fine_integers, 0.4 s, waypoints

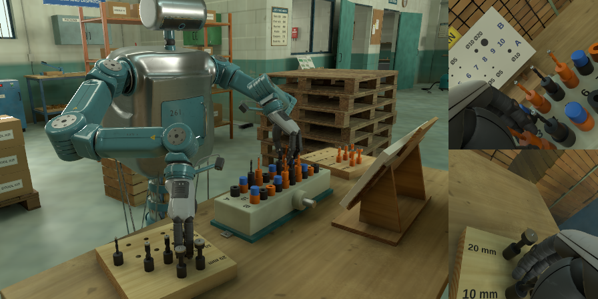R 587 -398 848, 0 -1 -100, 66 -75 0, 28, tips 15 25 124, 24 68 125, 7 68 125. L 541 42 926, 0 -1 -100, -100 3 0, 10, tips 15 -34 123, 24 -58 125, 7 -59 124. Base. Camera 1075 -812 1238, -65 71 -28, 74 67 -2
58666,-39808,84830,29313,11148,-46,2814,1465,2520,12423,2412,6838,12546,660,6829,12514,54108,4217,92558,21888,-22509,94,974,1482,-3382,12340,2400,-5829,12526,677,-5883,12419,0,0,0

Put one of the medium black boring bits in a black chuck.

58756,-39916,84730,29314,11155,-49,1539,1475,3152,12427,2415,6083,12552,659,6071,12519,54118,4187,90501,21837,-22555,-7,0,1864,-5909,11319,2123,-4437,11895,573,-4665,11806,-57,34,1
